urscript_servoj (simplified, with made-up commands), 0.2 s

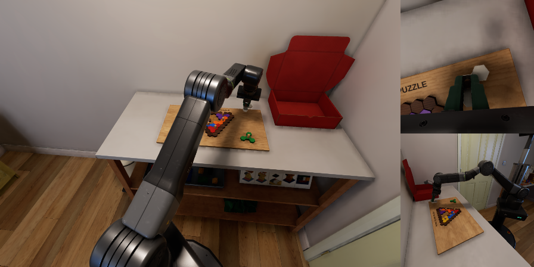R joints 68 70 27 4 60 -11, 328 -782 80, 21 -33 -92, -85 -53 0, 10. Torso joints 432. Camera -109 -58 656, 53 -47 -71, -66 -75 0
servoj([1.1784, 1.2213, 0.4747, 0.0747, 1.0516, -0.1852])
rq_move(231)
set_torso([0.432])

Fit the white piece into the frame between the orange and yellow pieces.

servoj([1.1364, 1.1713, 0.5679, -0.0203, 1.0036, 0.0539])
rq_move(255)
